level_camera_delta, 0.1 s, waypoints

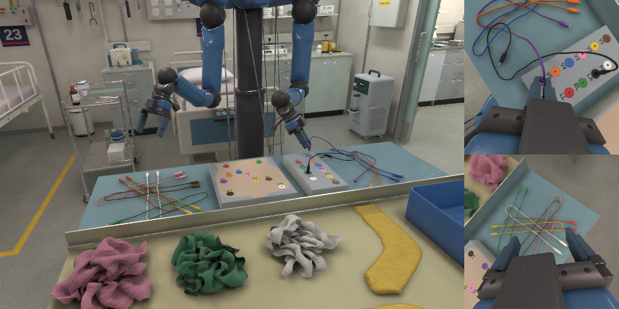R -325 406 1100, -30 80 -52, -86 0 50, 94. L 300 534 1220, 49 82 -29, -51 0 -86, 10. Base. Camera 630, -1 42 91, 100 3 0

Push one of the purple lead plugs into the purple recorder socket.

R500500500500500500500 L500508500500500501490 B500500500
